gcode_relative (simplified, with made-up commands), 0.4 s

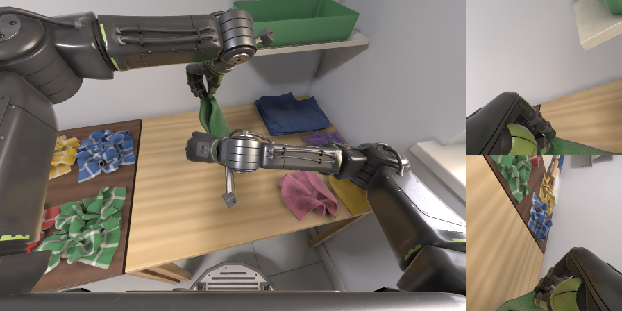R 444 82 966, 66 -2 -75, 8 100 4, 0, tips 15 40 126, 20 51 126, 3 53 126, -13 47 122, -28 49 109. L 562 66 1093, 11 10 -99, -78 -60 -15, 0, tips 11 -43 123, 23 -51 126, 3 -50 125, -13 -47 122, -27 -49 109. Base. Head 0 52. Camera 99 0 1393, 62 0 -79, 0 -100 0

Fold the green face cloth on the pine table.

T1 G91 G1 X-12.7 Y-25.8 Z24.3 A2.0 B5.3 C4.3 S0.0
T2 G91 G1 X10.1 Y-9.1 Z-13.0 A-1.4 B1.6 C-1.7 S0.0
